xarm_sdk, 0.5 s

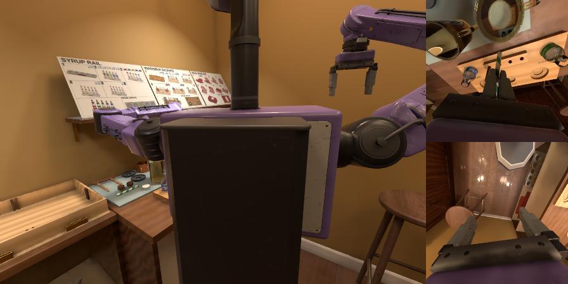R 378 -313 425, 0 0 -100, 0 100 0, 94. L 465 379 162, -17 -13 -98, 63 -78 0, 10. Base. Camera -384 -52 428, 93 28 -23, 28 -96 -4
right.set_servo_cartesian([378.0, -313.2, 424.6, 180.0, 0.1, -179.9])
right.set_gripper_position(850)
left.set_servo_cartesian([464.7, 379.4, 161.6, -179.8, 12.1, 38.7])
left.set_gripper_position(88)
base.move(0.0, 0.0, 0.0)

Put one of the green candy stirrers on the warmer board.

right.set_servo_cartesian([378.3, -313.4, 424.5, 179.9, 0.0, -179.9])
left.set_servo_cartesian([488.9, 334.3, 125.2, -180.3, 33.9, 27.9])
left.set_gripper_position(0)
